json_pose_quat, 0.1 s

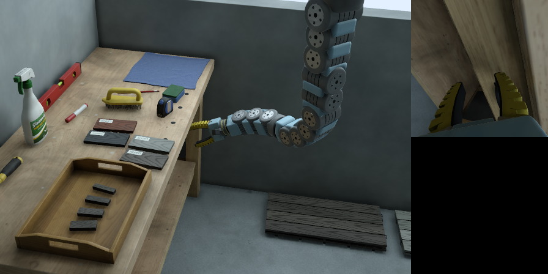R 509 -333 665, 89 -18 -43, 40 -18 90, 62. Base. Camera 504 1372 1776, -2 -84 -55, -100 1 3
{"arm": {"position": [0.509, -0.333, 0.665], "rotation": [0.395, 0.680, 0.501, 0.361], "gripper": 0.062}, "base": [0.000, 0.000, 0.000]}

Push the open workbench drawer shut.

{"arm": {"position": [0.473, -0.324, 0.668], "rotation": [0.396, 0.676, 0.503, 0.365], "gripper": 0.092}}
